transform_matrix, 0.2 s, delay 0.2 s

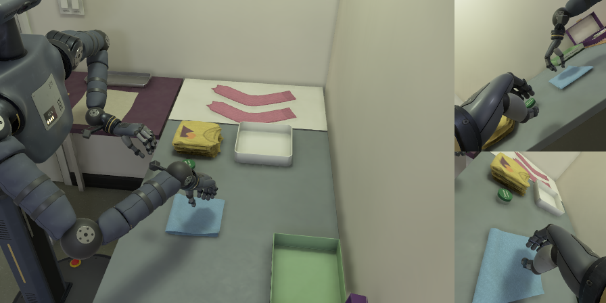R 512 36 67, 0 3 -100, 38 92 3, 26, tips 15 26 124, 21 67 125, 4 68 126, -13 68 121, -28 70 109. L 299 214 98, 59 -22 -78, -77 14 -62, 27, tips 15 -26 124, 21 -67 126, 4 -68 125, -13 -68 122, -27 -70 109. Base. Camera 718 -981 1042, -9 79 -60, 99 12 1
right matrix: -0.924 0.383 -0.002 0.512 0.382 0.923 0.032 0.036 0.014 0.029 -0.999 0.067; gripper: 0.026; thumb: 0.015 0.026 0.124; index: 0.021 0.067 0.125; middle: 0.004 0.068 0.126; ring: -0.013 0.068 0.121; little: -0.028 0.070 0.109
left matrix: -0.239 -0.774 0.586 0.299 -0.967 0.135 -0.216 0.214 0.088 -0.618 -0.781 0.098; gripper: 0.027; thumb: 0.015 -0.026 0.124; index: 0.021 -0.067 0.126; middle: 0.004 -0.068 0.125; ring: -0.013 -0.068 0.122; little: -0.027 -0.070 0.109
base: 0.000 0.000 0.000

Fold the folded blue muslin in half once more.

right matrix: -0.950 0.313 -0.001 0.509 0.313 0.949 0.032 0.040 0.011 0.030 -0.999 0.067; ring: -0.013 0.067 0.121
left matrix: -0.239 -0.760 0.604 0.290 -0.968 0.138 -0.210 0.214 0.076 -0.635 -0.769 0.096; gripper: 0.026; ring: -0.013 -0.068 0.121; little: -0.028 -0.070 0.109
